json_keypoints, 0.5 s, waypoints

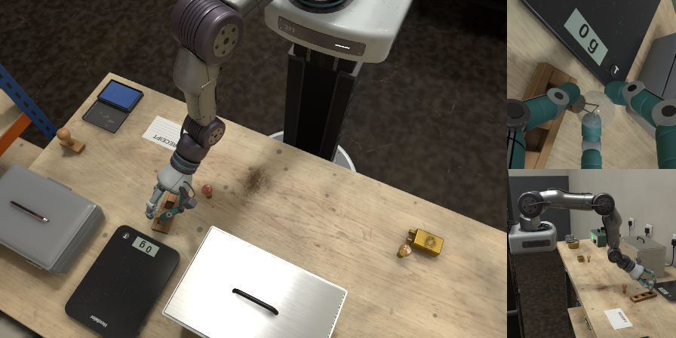R 558 -152 66, 73 -22 -65, 12 -89 44, 21, tips 0 -17 123, 15 9 123, -15 9 123. Camera 731 205 875, -40 -23 -89, -45 89 -3
{"arm": {"points": [470.9, -124.9, 143.2, 556.0, -133.3, 56.6, 560.8, -170.1, 74.7], "thumb": [0.0, -16.5, 123.2], "index": [15.3, 8.8, 123.0], "middle": [-15.4, 8.9, 123.3]}}

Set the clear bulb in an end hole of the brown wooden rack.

{"arm": {"points": [474.2, -124.9, 121.7, 558.4, -140.2, 36.5, 561.8, -163.2, 48.0], "thumb": [0.0, -14.1, 121.8], "index": [13.9, 8.6, 122.7], "middle": [-11.6, 5.0, 121.7]}}
